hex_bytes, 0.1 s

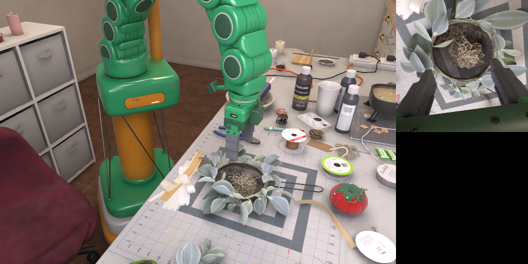R 100 447 632, 0 100 0, 52 0 86, 78. Camera 595, 0 54 84, 100 1 0

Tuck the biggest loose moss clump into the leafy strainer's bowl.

8027FD7FA80080080000E
